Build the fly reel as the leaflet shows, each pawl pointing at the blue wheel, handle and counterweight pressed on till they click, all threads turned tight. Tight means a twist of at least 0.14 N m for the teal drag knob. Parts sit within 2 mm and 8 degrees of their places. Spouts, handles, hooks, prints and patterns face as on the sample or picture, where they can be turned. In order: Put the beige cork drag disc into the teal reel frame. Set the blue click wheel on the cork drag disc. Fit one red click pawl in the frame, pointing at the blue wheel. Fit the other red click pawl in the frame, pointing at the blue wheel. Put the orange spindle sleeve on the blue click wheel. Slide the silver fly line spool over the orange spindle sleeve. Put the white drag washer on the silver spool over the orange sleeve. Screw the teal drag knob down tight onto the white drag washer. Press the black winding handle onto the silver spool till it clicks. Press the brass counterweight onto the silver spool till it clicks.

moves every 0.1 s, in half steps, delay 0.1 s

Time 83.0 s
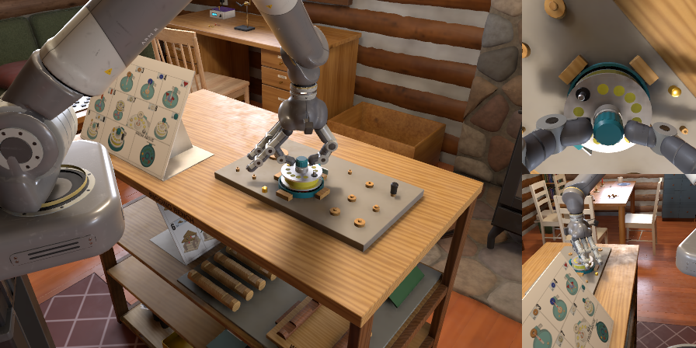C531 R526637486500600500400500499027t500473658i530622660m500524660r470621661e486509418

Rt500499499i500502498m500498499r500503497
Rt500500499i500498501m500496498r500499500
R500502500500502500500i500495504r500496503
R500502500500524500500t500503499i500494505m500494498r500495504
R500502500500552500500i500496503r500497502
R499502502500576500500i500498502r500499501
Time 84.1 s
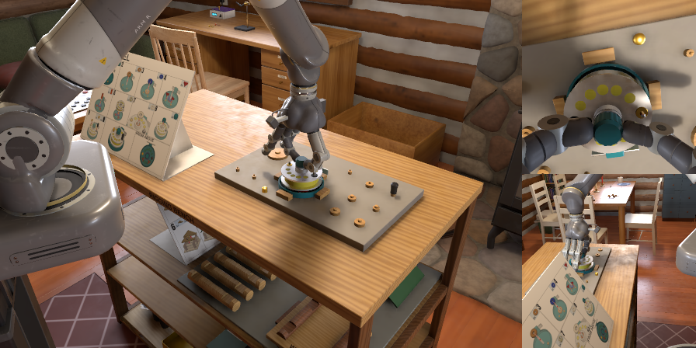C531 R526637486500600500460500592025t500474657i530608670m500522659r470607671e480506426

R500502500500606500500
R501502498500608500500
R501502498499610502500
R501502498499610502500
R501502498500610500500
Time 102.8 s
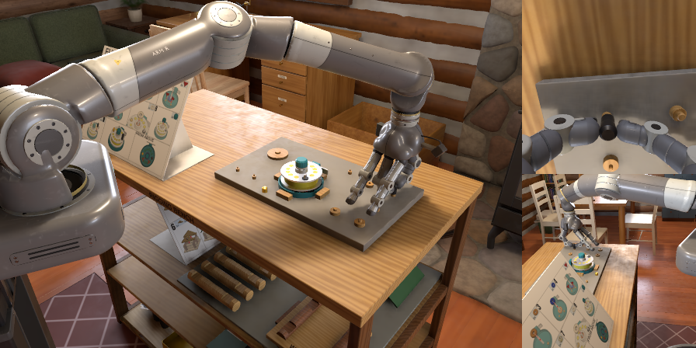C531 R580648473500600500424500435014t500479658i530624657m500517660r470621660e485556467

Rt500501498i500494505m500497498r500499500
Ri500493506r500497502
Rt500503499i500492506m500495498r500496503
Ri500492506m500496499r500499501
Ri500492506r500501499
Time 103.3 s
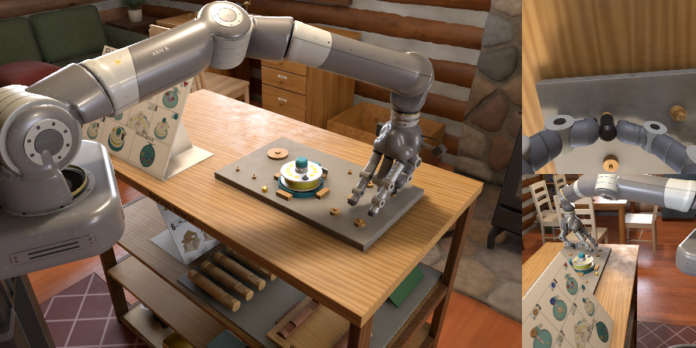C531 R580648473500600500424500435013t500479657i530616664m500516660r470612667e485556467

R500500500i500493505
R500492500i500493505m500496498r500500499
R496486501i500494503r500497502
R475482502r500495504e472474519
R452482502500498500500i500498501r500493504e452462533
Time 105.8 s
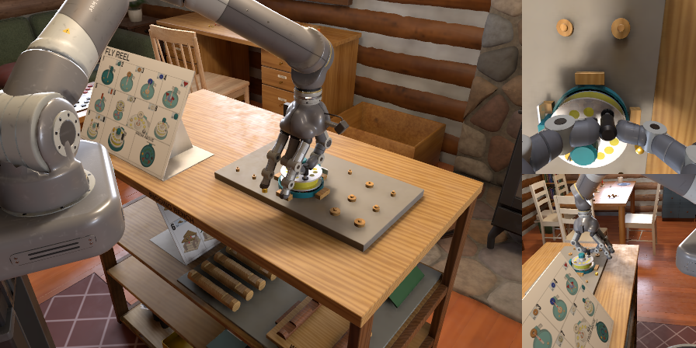C531 R527636476500600500430500429013t500480658i530605671m500516660r470605671e438526483

R500516500
hold
R501504498
hold
hold
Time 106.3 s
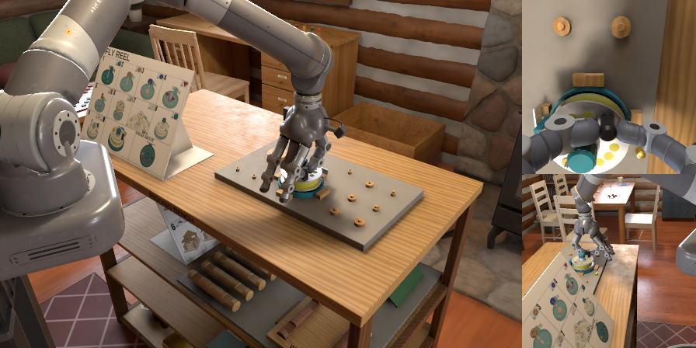C531 R527638476500600500430500429013t500480658i530605671m500516660r470605671e439527483

R504502501
R508502502
R514504504
R515504506
R516502509
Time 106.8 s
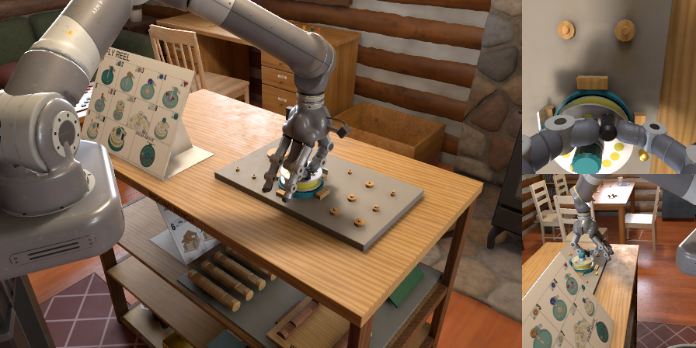C531 R529638476500600500430500429013t500480658i530605671m500516660r470605671e440528483

R514502508
R514502510
R510502509
R507504506
R505504503
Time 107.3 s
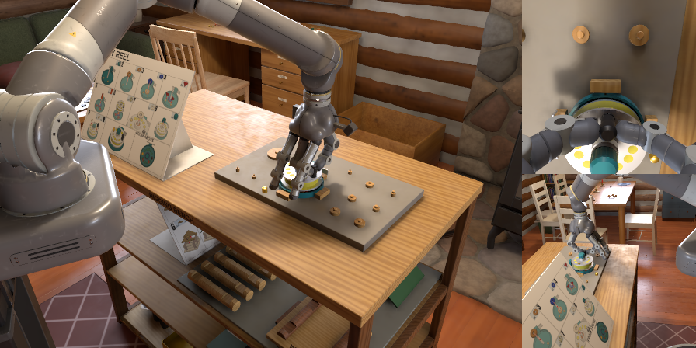C531 R533638479500600500430500429013t500480658i530605671m500516660r470605671e443530483

hold
hold
R500502500
hold
Rt500503499i500501499m500493497r500502499
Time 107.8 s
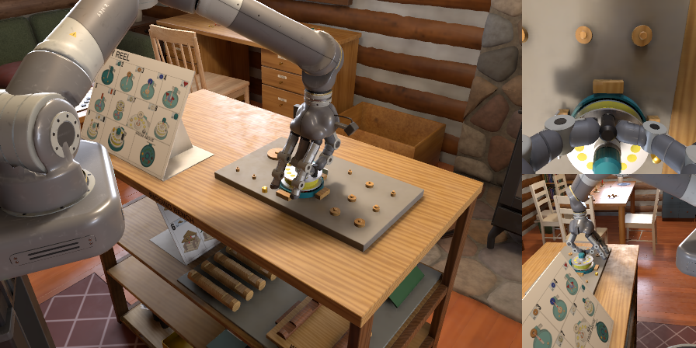C531 R533638479500600500430500429013t500480658i530605671m500516660r470605671e443530483

Rt500509495i500502499m500484491
R501502502t500516491i500500501m500474483r500500499
Rt500519489i500495503m500471480r500495502
R500504500i500493504m500471480r500493504
R498508499t500519490i500495502r500494504
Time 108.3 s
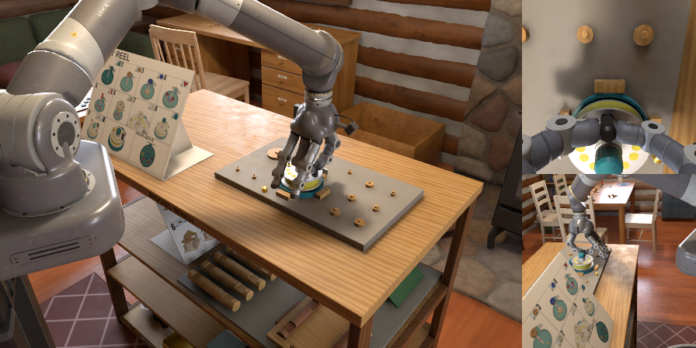C531 R533638479500600500430500429010t500481656i530603673m500514659r470603672e443530483

R498512499t500518490i500495502r500494503
R498514499i500495502r500494503
R498518499i500495502
R498522499
R496524499
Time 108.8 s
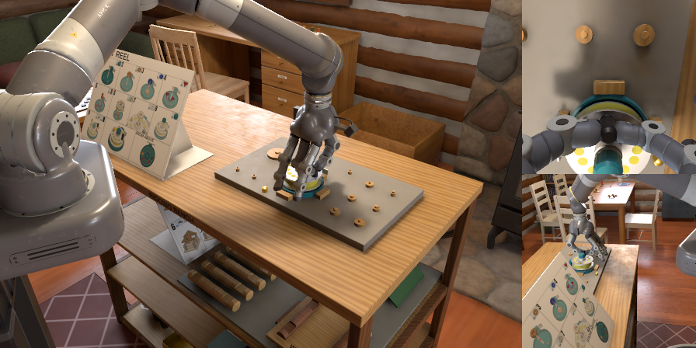C531 R533639479500600500430500429009t500482655i530596675m500514658r470595676e443531484

R496528499
R496530499i500499501m500471483
R496530499
R496530499
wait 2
R498522499
R499512502
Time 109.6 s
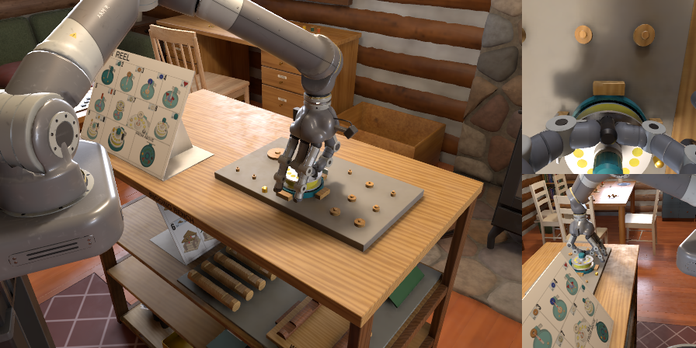C531 R533640479500600500430501429010t500481654i530595676m500514656r470595676e444531484

R499504502
R501498502t500514494m500478488
R502498501t500505498m500491496
Rt500499499m500499499
Rt500498499m500501499
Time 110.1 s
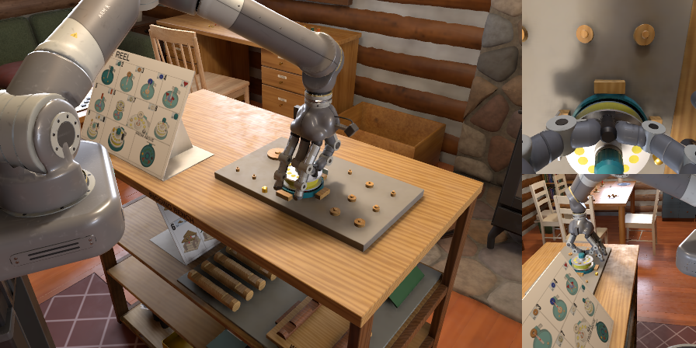C531 R533639480500600500430500429011t500481656i530595676m500515658r470595676e444531483

R500502500t500497499m500502499
Rt500497499m500503499
Rt500495501i500515492m500507501r500514492
Rt500495502i500520489m500507502r500517491
Rt500497502i500523485m500505502r500520488
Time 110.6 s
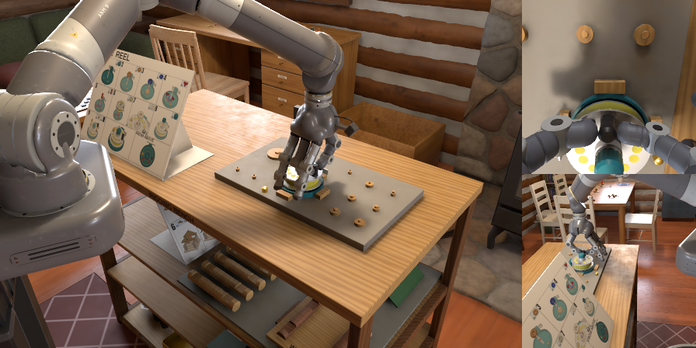C531 R533639480500600500430500429021t500476656i530601673m500520658r470601673e443531484

Ri500516489r500516489
R500500500i500511491r500513490
R500488500r500509493
R496472499500496500500i500502498
R477462500500486500500i500505496r500502498
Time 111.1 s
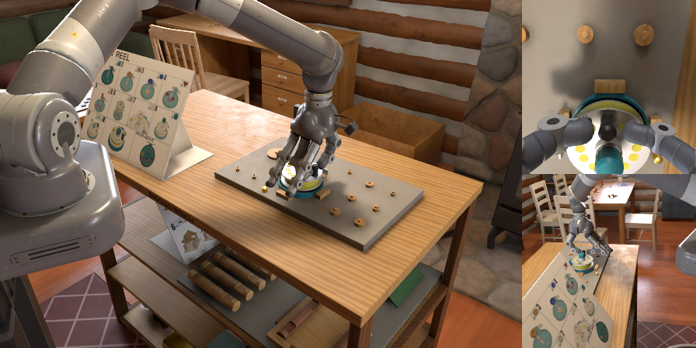C531 R534636480500600500430500428027t500473657i530620661m500523660r470624658e443528483

R456462501500476500500t500501500i500505496
R434476501500462500500i500504496
R415496500500452500500i500501499r500503497
R409514499500448500500i500501499
R415526500499452502500i500503497
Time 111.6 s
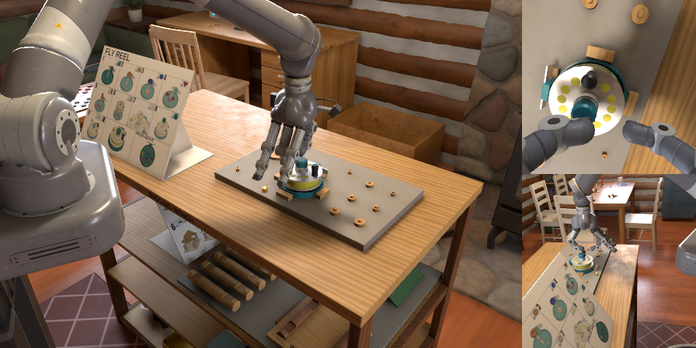C531 R519630480501600501453501412026t500474657i530622659m500523660r470622659e431517478

R434548501498462501500
R454562500498472499500e483506508
R475558500499486502500
R490542499499496502500
R499522498
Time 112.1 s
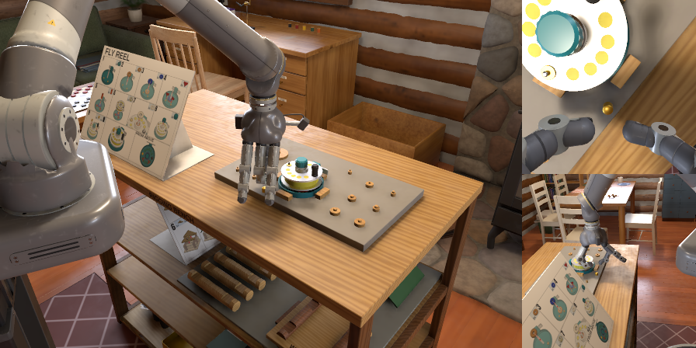C531 R503643480500600500484500401026t500474657i530622659m500523660r470622659e425515478

R500508500
hold
R500502500
R500504500
R500512500
R500522500
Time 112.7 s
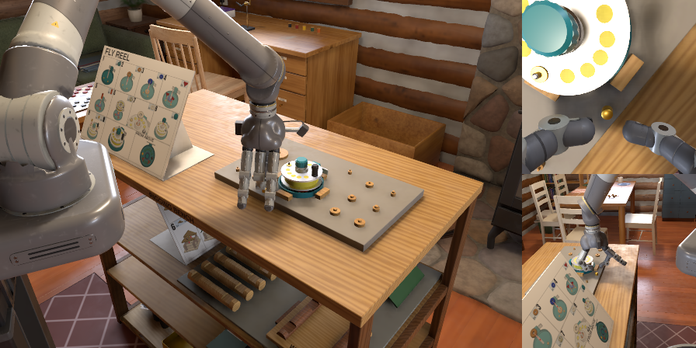C531 R503645480500600500484500401026t500474657i530622659m500523660r470622659e426516479

R500530500
R500530500
R500524500
R500516500
R500510500
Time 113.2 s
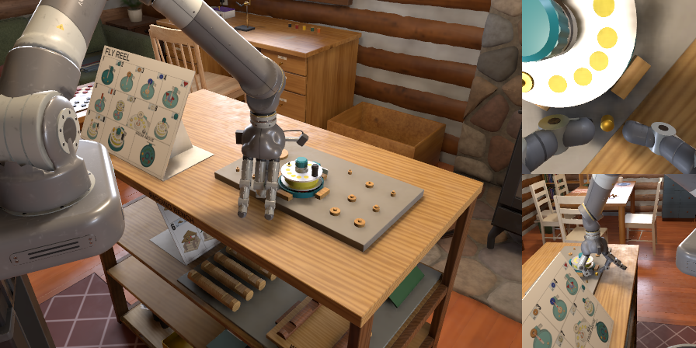C531 R503651480500600500483500401026t500474657i530622659m500523660r470622659e428519481

hold
hold
Rt500504501i500503497m500497501r500502498
Rm500496501
Rt500505500m500495500
Rt500504500i500503497m500495500r500503497
